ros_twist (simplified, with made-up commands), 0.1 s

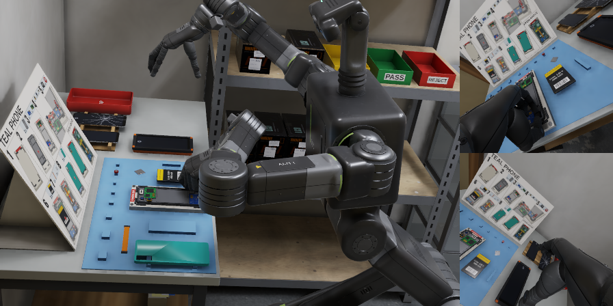R 451 -225 253, 0 0 -100, 100 0 0, 96, tips 15 -12 123, 21 106 124, 4 106 125, -13 107 122, -28 104 102. L 389 -12 18, 0 0 -100, -100 -2 0, 2, tips 18 -34 106, 19 -57 108, 7 -45 66, -10 -41 59, -21 -40 53. Base. Camera 548 1324 886, -15 -86 -48, -99 11 11

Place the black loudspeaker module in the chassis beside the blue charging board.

right_twist: {linear: {x: 0.000, y: 0.000, z: 0.000}, angular: {x: 0.00, y: 0.00, z: 0.00}}
right_gripper: {position: 0.096}
right_thumb: {thumb_x: 0.000, thumb_y: 0.000, thumb_z: 0.000}
right_index: {index_x: 0.000, index_y: 0.000, index_z: 0.000}
right_middle: {middle_x: 0.000, middle_y: 0.000, middle_z: 0.000}
right_ring: {ring_x: 0.000, ring_y: 0.000, ring_z: 0.000}
right_little: {little_x: 0.000, little_y: 0.000, little_z: 0.000}
left_twist: {linear: {x: 0.000, y: 0.000, z: 0.000}, angular: {x: 0.00, y: 0.00, z: 0.00}}
left_gripper: {position: 0.000}
left_thumb: {thumb_x: 0.000, thumb_y: 0.000, thumb_z: 0.000}
left_index: {index_x: 0.000, index_y: 0.000, index_z: 0.000}
left_middle: {middle_x: 0.000, middle_y: 0.000, middle_z: 0.000}
left_ring: {ring_x: 0.000, ring_y: 0.000, ring_z: 0.000}
left_little: {little_x: 0.000, little_y: 0.000, little_z: 0.000}
cmd_vel: {linear: {x: 0.000, y: 0.000}, angular: {z: 0.00}}
